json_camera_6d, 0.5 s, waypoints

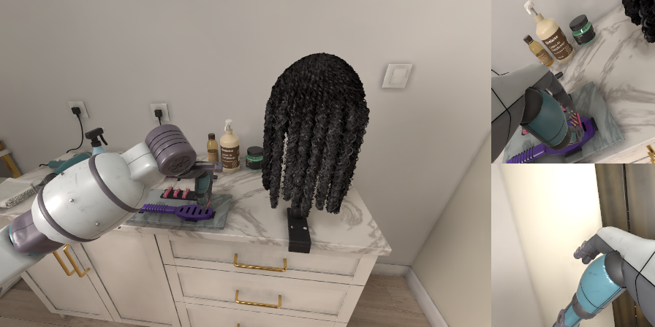R 582 -119 71, 20 14 97, 90 -41 -13, 119, tips 21 -14 152, 30 130 154, 6 130 155. L -124 110 644, 0 87 49, -8 49 -87, 13, tips 21 -36 153, 23 -83 154, 9 -55 79. Base. Head 6 29. Camera 484, 0 -88 -48
{"right": {"position": [0.582, -0.119, 0.071], "rotation": [-0.384, -0.900, 0.207, 0.901, -0.414, -0.128], "gripper": 0.119, "thumb": [0.021, -0.014, 0.152], "index": [0.030, 0.130, 0.154], "middle": [0.006, 0.130, 0.155]}, "left": {"position": [-0.124, 0.110, 0.644], "rotation": [0.996, 0.040, -0.075, -0.085, 0.486, -0.870], "gripper": 0.013, "thumb": [0.021, -0.036, 0.153], "index": [0.023, -0.083, 0.154], "middle": [0.009, -0.055, 0.079]}, "base": [0.000, 0.000, 0.000], "head": [0.098, 0.498]}

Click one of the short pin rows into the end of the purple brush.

{"right": {"position": [0.582, -0.119, 0.071], "rotation": [-0.384, -0.900, 0.208, 0.901, -0.414, -0.128], "gripper": 0.119, "thumb": [0.021, -0.014, 0.152], "index": [0.030, 0.130, 0.154], "middle": [0.006, 0.130, 0.155]}, "left": {"position": [-0.124, 0.124, 0.651], "rotation": [0.997, 0.037, -0.072, -0.081, 0.481, -0.873], "gripper": 0.000, "thumb": [0.022, -0.048, 0.150], "index": [0.024, -0.071, 0.152], "middle": [0.009, -0.056, 0.079]}, "base": [0.000, 0.000, 0.000], "head": [0.097, 0.498]}
